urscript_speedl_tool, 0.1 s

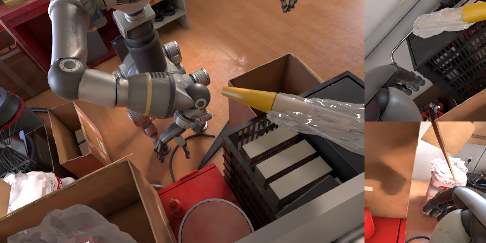R -135 635 304, 4 88 -47, -100 2 -5, 66, tips 13 0 105, 18 79 105, 3 79 105, -10 79 102, -23 77 91. L 216 449 720, 0 100 0, -52 0 86, 81, tips 13 10 103, 18 -89 104, 3 -90 105, -11 -90 102, -24 -88 86. Camera 1446, -14 82 56, 98 17 0

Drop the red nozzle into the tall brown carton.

speedl(in_tool([0.035, -0.029, 0.047, -0.11, 0.17, 0.59]), a=5) # right
rq_move(66) # right
set_thumb([0.001, 0.018, 0.000]) # right
set_index([0.000, 0.000, 0.000]) # right
set_middle([0.000, 0.000, 0.000]) # right
set_ring([0.000, -0.011, 0.000]) # right
set_little([0.000, 0.000, 0.000]) # right
speedl(in_tool([0.000, 0.000, 0.000, 0.00, 0.00, 0.00]), a=5) # left
rq_move(0) # left
set_thumb([0.000, 0.000, 0.000]) # left
set_index([0.000, 0.000, 0.000]) # left
set_middle([0.000, 0.000, 0.000]) # left
set_ring([0.000, 0.000, 0.000]) # left
set_little([0.000, 0.000, 0.000]) # left
